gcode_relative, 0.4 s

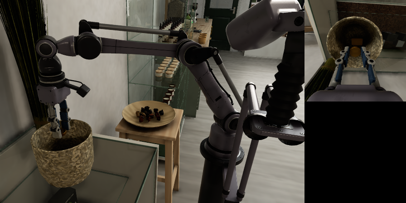R 492 291 1087, 0 0 -100, -3 100 0, 33. Camera 102 781 1464, 21 -87 -44, -97 -24 3

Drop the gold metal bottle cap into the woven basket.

G91 G1 X0.4 Y0.5 Z-63.0 A0.0 B-0.1 C0.5 S24.0
